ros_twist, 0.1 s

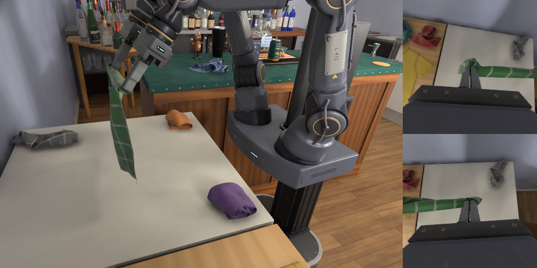R 596 -91 1102, 57 2 -82, 1 -100 -1, 2. L 597 99 1102, 58 -1 -82, 0 -100 1, 2. Base. Camera 685 681 1301, -37 -79 -49, -91 40 4

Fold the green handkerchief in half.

right_twist: {linear: {x: 0.000, y: 0.000, z: 0.000}, angular: {x: 0.00, y: 0.00, z: 0.00}}
right_gripper: {position: 0.000}
left_twist: {linear: {x: 0.000, y: 0.000, z: 0.000}, angular: {x: 0.00, y: 0.00, z: 0.00}}
left_gripper: {position: 0.001}
cmd_vel: {linear: {x: 0.000, y: 0.000}, angular: {z: 0.00}}
